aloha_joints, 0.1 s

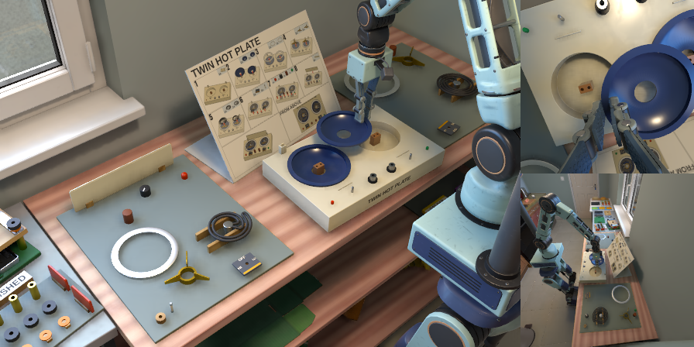R joints 12 28 -1 111 1 41 -11, 473 -102 136, 0 0 -100, 5 100 0, 10. Torso joints 439. Base. Camera -361 915 1085, 58 -47 -67, -64 -77 -1
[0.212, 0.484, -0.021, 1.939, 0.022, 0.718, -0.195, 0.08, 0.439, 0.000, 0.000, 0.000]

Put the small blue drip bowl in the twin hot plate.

[0.330, 0.493, -0.023, 1.924, 0.024, 0.725, -0.342, 0.00, 0.439, 0.000, 0.000, 0.000]
